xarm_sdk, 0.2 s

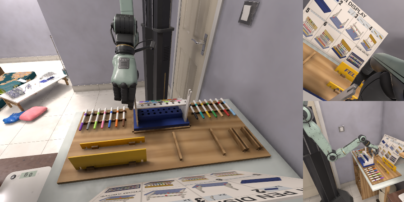R 314 522 165, 6 1 -100, 49 87 3, 11, tips 20 35 149, 21 78 150, 8 52 89, -13 48 79. Base. Camera 453 913 489, -39 -68 -62, -86 51 -1
arm.set_servo_cartesian([314.2, 521.7, 164.7, 178.1, 2.6, 150.7])
arm.set_gripper_position(80)
arm.move_thumb(19.9, 35.0, 148.8)
arm.move_index(20.9, 78.0, 149.9)
arm.move_middle(7.8, 52.0, 89.2)
arm.move_ring(-13.1, 48.4, 79.3)
base.move(0.0, 0.0, 0.0)

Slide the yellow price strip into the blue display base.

arm.set_servo_cartesian([359.2, 528.0, 134.7, 177.4, -2.7, 149.0])
arm.set_gripper_position(65)
arm.move_thumb(19.9, 37.7, 148.7)
arm.move_index(20.8, 75.3, 149.8)
arm.move_middle(7.6, 52.3, 89.0)
arm.move_ring(-13.2, 48.7, 78.8)
